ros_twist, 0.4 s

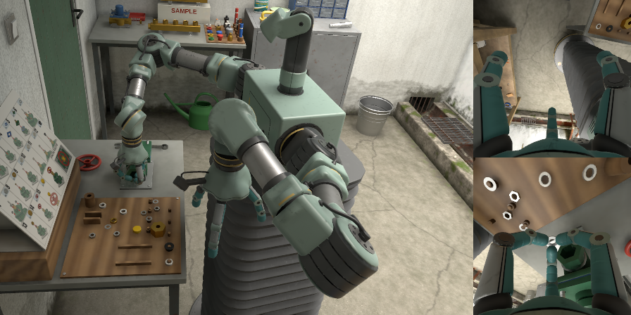R 415 -241 74, 0 0 -100, 32 -95 0, 14, tips 0 -15 132, 13 7 132, -13 7 132. L 278 299 366, 0 0 -100, 50 -87 0, 142, tips 0 82 147, 71 -41 147, -71 -41 147. Base. Camera 487 890 967, -29 -77 -57, -95 29 9

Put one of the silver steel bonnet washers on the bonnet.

right_twist: {linear: {x: -0.113, y: -0.114, z: 0.135}, angular: {x: 0.01, y: -0.01, z: 0.45}}
right_gripper: {position: 0.000}
right_thumb: {thumb_x: 0.000, thumb_y: 0.000, thumb_z: 0.000}
right_index: {index_x: 0.000, index_y: 0.000, index_z: 0.000}
right_middle: {middle_x: 0.000, middle_y: 0.000, middle_z: 0.000}
left_twist: {linear: {x: 0.000, y: -0.001, z: 0.000}, angular: {x: 0.00, y: 0.00, z: 0.00}}
left_gripper: {position: 0.142}
left_thumb: {thumb_x: 0.000, thumb_y: 0.000, thumb_z: 0.000}
left_index: {index_x: 0.000, index_y: 0.000, index_z: 0.000}
left_middle: {middle_x: 0.000, middle_y: 0.000, middle_z: 0.000}
cmd_vel: {linear: {x: 0.000, y: 0.000}, angular: {z: 0.000}}
